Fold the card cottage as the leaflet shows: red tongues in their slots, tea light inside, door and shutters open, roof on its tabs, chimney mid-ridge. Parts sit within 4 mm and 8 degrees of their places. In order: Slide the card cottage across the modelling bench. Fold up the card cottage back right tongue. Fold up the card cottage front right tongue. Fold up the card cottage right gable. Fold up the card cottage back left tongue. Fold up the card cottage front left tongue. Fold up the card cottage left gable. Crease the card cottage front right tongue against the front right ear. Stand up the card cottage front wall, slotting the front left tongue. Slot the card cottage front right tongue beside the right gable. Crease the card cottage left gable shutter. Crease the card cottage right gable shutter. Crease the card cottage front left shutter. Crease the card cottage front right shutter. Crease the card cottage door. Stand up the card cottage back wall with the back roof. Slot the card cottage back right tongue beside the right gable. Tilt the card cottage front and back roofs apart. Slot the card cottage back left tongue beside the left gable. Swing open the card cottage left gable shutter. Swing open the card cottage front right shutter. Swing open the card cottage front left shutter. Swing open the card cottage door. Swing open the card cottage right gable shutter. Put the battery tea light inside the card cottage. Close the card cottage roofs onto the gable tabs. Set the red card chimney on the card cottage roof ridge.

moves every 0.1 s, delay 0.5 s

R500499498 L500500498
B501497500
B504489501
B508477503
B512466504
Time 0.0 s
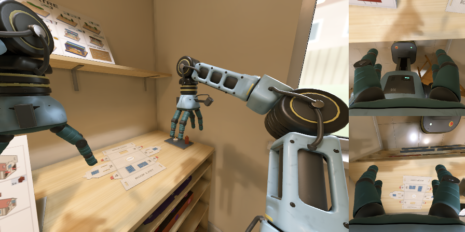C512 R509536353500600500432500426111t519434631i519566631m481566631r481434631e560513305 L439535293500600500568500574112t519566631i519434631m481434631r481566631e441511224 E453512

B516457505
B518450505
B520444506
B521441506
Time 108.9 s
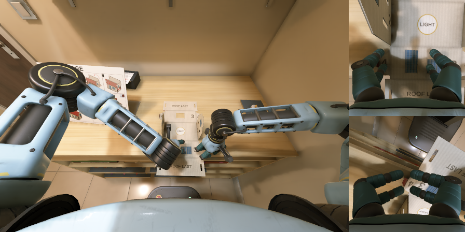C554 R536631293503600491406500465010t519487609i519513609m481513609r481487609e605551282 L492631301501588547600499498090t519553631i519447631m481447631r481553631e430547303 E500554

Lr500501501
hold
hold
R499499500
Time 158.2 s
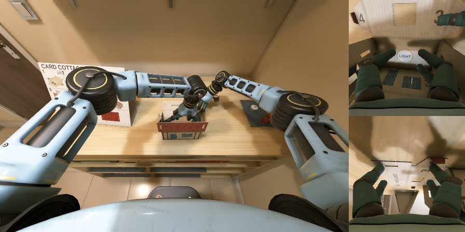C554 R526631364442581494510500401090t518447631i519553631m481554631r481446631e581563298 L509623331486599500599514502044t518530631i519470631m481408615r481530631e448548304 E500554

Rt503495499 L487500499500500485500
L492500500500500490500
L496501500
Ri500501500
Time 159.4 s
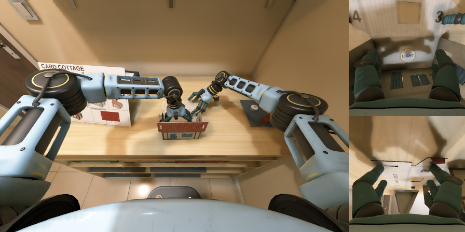C554 R526631364442581494510500401090t519447631i519553631m481554631r481446631e581563298 L502623330514599500599486502112t518564631i519434631m481434631r481566631e426549303 E500554

Lt500490497i500509500m500508500r500507495
Lt500494498i500508500m500507500r500505497
Ri500501501 Li500508500m500507500r500504497
Lt500499500i500507499m500506499
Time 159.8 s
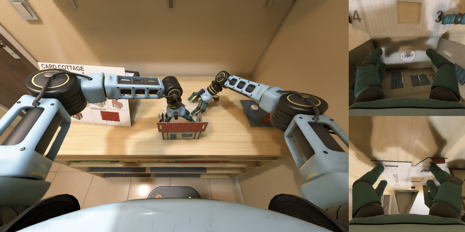C554 R526631364442581494510500401090t519447631i519553631m481554631r481446631e581563298 L502623330514599500599486502077t518540634i519447634m481449635r481583622e426549303 E500554

Li500506499m500505499r500501499
Li500506499m500505499
Li500506499m500505499
Li500506499m500505499
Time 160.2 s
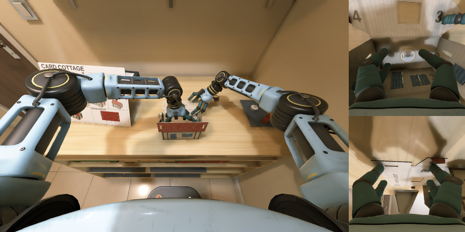C554 R526631364442581494510500401090t519447631i519553631m481554631r481446631e581563298 L502623330514599500599486502058t518530631i519457634m481457635r481591616e426549303 E500554

Rt502495500 Li500505498m500505498
Li500505498m500505498
L500500501m500504498
hold
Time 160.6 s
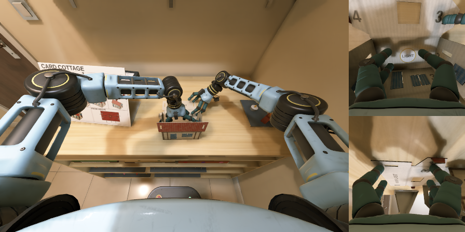C554 R526631364442581494510500401090t519447631i519553631m481554631r481446631e581563298 L502623330514599500599486502050t518530631i519463633m481463634r481592615e426549303 E500554

L503500501
Rt502495499i500502500 L509501501
L513501501
L513501502
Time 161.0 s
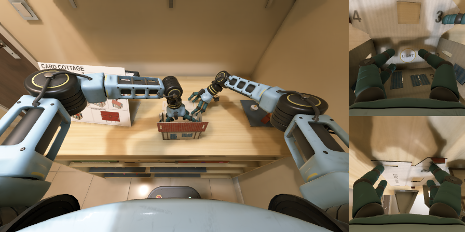C554 R526631364442581494510500401090t519447632i519553631m481554631r481446631e581563298 L502623330514599500599486502045t518530631i519469632m481468632r481592615e426549303 E500554

L512501504
L510501506
Rt502495498i500502500 L508501506r500500499
hold
L499501502
